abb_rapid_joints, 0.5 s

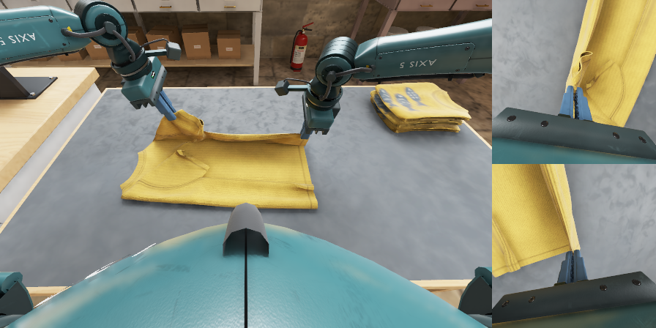R joints 109 36 -118 102 -89 65 -22, 497 -158 912, 19 0 -98, 98 -5 19, 2. L joints 104 47 -104 96 -76 71 -45, 513 189 964, 12 -23 -97, -99 1 -13, 5. Torso joints 360. Base. Head 0 52. Camera 105 0 1281, 62 0 -79, 0 -100 0
T_ROB_R: MoveAbsJ [109.1,35.9,-118.4,102.5,-88.5,65.4,-22.3], vmax, fine, tool0;
T_ROB_R: g_MoveTo 2.1;
T_ROB_L: MoveAbsJ [104.3,46.9,-104.3,95.6,-76.5,70.9,-45.5], vmax, fine, tool0;
T_ROB_L: g_MoveTo 4.8;
Set_torso [360.1];
Set_base [0.0,0.0,0.0];
Set_head [0.0,51.9];

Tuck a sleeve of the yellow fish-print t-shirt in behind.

T_ROB_R: MoveAbsJ [110.7,39.7,-122.0,117.1,-106.2,61.6,-5.4], vmax, fine, tool0;
T_ROB_R: g_MoveTo 0.0;
T_ROB_L: MoveAbsJ [106.6,52.7,-108.0,108.9,-83.8,66.2,-40.5], vmax, fine, tool0;
T_ROB_L: g_MoveTo 4.4;
